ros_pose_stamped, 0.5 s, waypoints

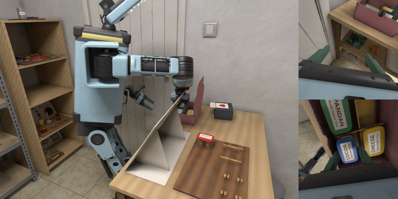R 430 18 860, 0 1 -100, 82 -57 0, 60. L 280 231 817, 79 -21 -57, -26 -97 0, 110. Base. Camera 67 -1059 1418, 14 91 -39, 99 -16 -3
right_pose: {position: {x: 0.4299, y: 0.0182, z: 0.8605}, orientation: {x: -0.886, y: -0.464, z: -0.004, w: 0.003}}
right_gripper: {position: 0.0596}
left_pose: {position: {x: 0.2801, y: 0.2309, z: 0.8173}, orientation: {x: 0.880, y: -0.115, z: 0.457, w: 0.059}}
left_gripper: {position: 0.1100}
base: {forward: 0.0000, left: 0.0000, turn_left: 0.000}

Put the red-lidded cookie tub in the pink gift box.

right_pose: {position: {x: 0.4295, y: 0.0145, z: 0.9147}, orientation: {x: -0.884, y: -0.468, z: -0.003, w: 0.003}}
right_gripper: {position: 0.0582}
left_pose: {position: {x: 0.2799, y: 0.2312, z: 0.8175}, orientation: {x: 0.876, y: -0.117, z: 0.465, w: 0.056}}
base: {forward: 0.0001, left: 0.0000, turn_left: 0.000}
